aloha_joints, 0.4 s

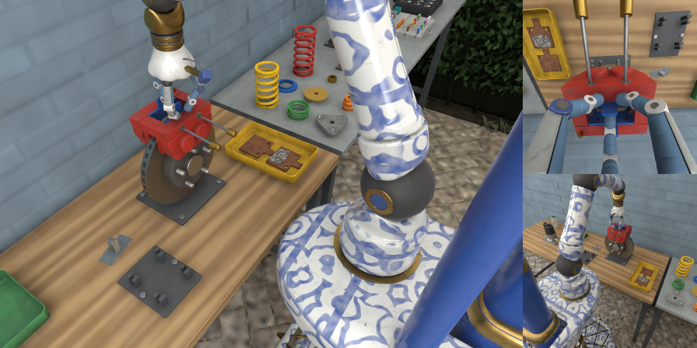R joints 10 20 12 93 -5 64 -53, 536 1 295, 6 0 -100, 54 84 3, 23, tips 0 -19 145, 17 9 146, -18 11 146. Torso joints 534. Base. Camera -11 470 780, 41 -58 -70, -83 -56 -2
[0.167, 0.355, 0.218, 1.619, -0.090, 1.119, -0.923, 0.16, 0.000, -0.019, 0.145, 0.017, 0.009, 0.146, -0.018, 0.011, 0.146, 0.534, 0.000, 0.000, 0.000]

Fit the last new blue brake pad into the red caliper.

[0.167, 0.342, 0.220, 1.584, -0.085, 1.168, -0.926, 0.15, 0.000, -0.017, 0.144, 0.013, 0.008, 0.143, -0.010, 0.006, 0.142, 0.534, 0.000, 0.000, 0.000]
